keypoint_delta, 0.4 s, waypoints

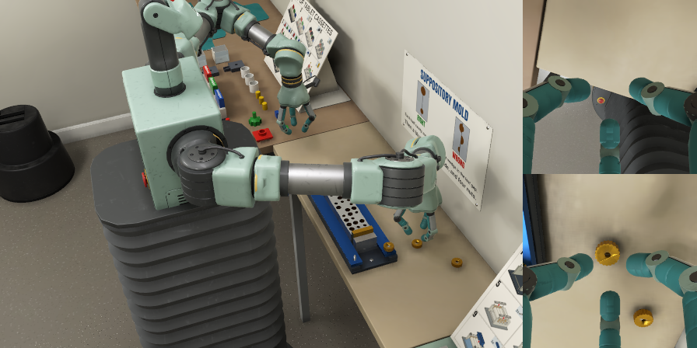R 287 1107 1156, 0 100 0, 99 0 -14, 32, tips 0 -24 146, 21 12 146, -21 12 146. L 0 1047 1578, 0 100 0, 92 0 -39, 37, tips 0 27 147, 22 -14 146, -23 -13 146. Base. Camera 1164, -6 61 79, 100 10 0

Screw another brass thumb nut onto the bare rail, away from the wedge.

R497538501507499498496499500t500503501i497498500m503498500 L447502555495500500503500496t500500500i500500500m500500499 B500500500
